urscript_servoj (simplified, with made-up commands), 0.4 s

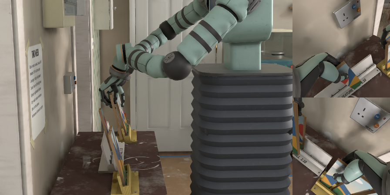R joints 42 55 -69 96 60 -53 80, 443 -210 158, -25 24 -94, 97 -1 -26, 23, tips 12 22 104, 18 57 105, 3 57 106. L joints 42 13 -49 84 52 -91 92, 459 -30 209, -25 -23 -94, -97 0 25, 6, tips 13 -30 105, 18 -48 105, 3 -48 105. Torso joints 330. Base. Camera 387 1573 531, -4 -98 -19, -100 4 0
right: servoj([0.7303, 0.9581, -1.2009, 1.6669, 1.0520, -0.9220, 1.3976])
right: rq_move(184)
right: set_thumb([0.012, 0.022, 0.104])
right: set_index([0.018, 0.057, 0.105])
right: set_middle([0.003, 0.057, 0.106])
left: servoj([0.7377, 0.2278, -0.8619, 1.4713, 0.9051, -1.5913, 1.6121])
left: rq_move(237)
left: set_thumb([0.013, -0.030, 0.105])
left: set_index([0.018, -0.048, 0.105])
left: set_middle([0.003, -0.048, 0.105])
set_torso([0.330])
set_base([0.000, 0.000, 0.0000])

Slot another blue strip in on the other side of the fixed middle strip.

right: servoj([0.7295, 0.9590, -1.2006, 1.6681, 1.0513, -0.9213, 1.3978])
right: rq_move(183)
right: set_thumb([0.012, 0.022, 0.105])
left: servoj([0.7922, 0.1625, -0.8723, 1.2973, 0.8648, -1.4730, 1.5438])
left: rq_move(255)
left: set_thumb([0.012, -0.035, 0.103])
left: set_index([0.018, -0.045, 0.104])
left: set_middle([0.003, -0.046, 0.104])
